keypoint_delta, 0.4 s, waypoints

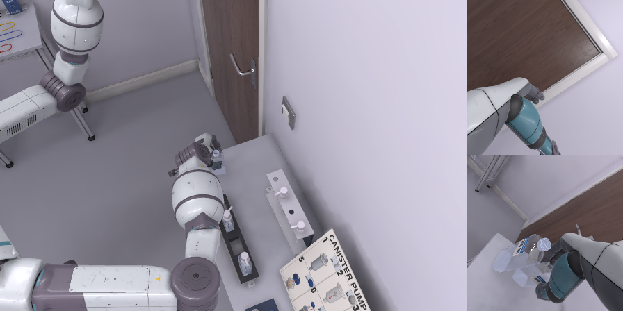R -128 1353 795, 41 91 5, -13 0 99, 42, tips 22 27 153, 34 89 155, 9 89 155. L -185 689 976, 86 1 -52, -52 2 -86, 119, tips 21 14 152, 30 -130 154, 6 -130 154. Camera 1458, -4 86 51, 100 5 0

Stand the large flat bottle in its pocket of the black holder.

R499501496495499523503499475t501510499i500491499m500491499 L499500500t500500500
